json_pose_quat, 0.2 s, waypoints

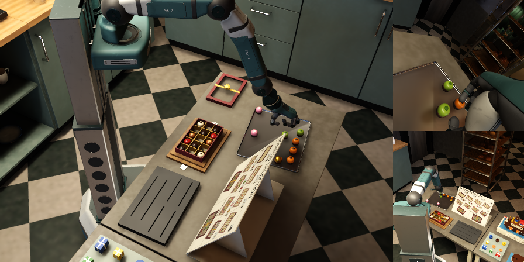R 675 -120 67, -1 0 -100, 98 -21 -1, 19, tips 17 23 106, 17 71 108, 6 44 74. Base. Camera 228 -1265 1231, 6 70 -71, 100 -6 2
{"arm": {"position": [0.675, -0.120, 0.067], "rotation": [0.003, -0.779, -0.628, 0.003], "gripper": 0.019, "thumb": [0.017, 0.023, 0.106], "index": [0.017, 0.071, 0.108], "middle": [0.006, 0.044, 0.074]}, "base": [0.000, 0.000, 0.000]}

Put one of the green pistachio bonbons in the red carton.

{"arm": {"position": [0.687, -0.118, 0.051], "rotation": [0.000, -0.778, -0.629, -0.001], "thumb": [0.017, 0.023, 0.107]}}
